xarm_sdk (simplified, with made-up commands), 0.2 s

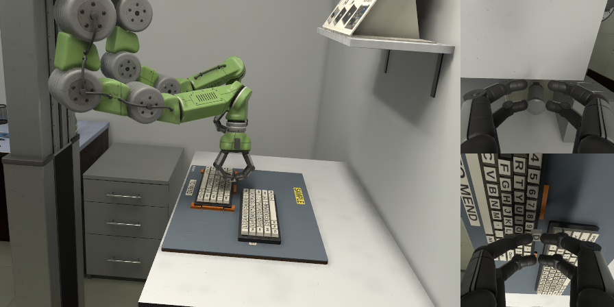R 443 35 66, 3 -16 -99, 99 15 1, 10, tips 18 -13 131, 18 12 130, -18 8 129, -18 -9 129. L 410 482 93, 0 5 -100, -100 0 0, 28, tips 18 22 130, 18 -22 131, -18 -22 131, -18 22 131. Base. Camera 459 -1273 575, -2 95 -31, 100 5 7
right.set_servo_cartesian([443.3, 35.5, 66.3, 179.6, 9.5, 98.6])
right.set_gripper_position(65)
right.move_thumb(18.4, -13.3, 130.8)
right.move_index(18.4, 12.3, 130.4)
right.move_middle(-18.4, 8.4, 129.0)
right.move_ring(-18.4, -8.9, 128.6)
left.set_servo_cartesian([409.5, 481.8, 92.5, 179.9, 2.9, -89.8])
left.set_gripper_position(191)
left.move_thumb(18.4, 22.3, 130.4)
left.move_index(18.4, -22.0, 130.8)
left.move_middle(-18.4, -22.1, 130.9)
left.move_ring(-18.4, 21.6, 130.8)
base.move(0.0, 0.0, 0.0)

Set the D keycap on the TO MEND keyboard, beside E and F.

right.set_servo_cartesian([411.8, 96.6, 65.9, 179.7, 9.1, 93.9])
right.set_gripper_position(0)
right.move_thumb(18.4, -11.5, 129.8)
right.move_index(18.4, 8.3, 128.4)
right.move_middle(-18.4, 8.8, 128.7)
right.move_ring(-18.4, -8.6, 128.4)
left.set_servo_cartesian([409.3, 481.6, 92.7, 179.9, 2.9, -89.8])
left.set_gripper_position(192)
left.move_thumb(18.4, 22.3, 130.6)
left.move_index(18.4, -22.3, 130.9)
left.move_middle(-18.4, -22.0, 131.1)
left.move_ring(-18.4, 21.8, 130.9)
base.move(0.1, 0.1, 0.0)
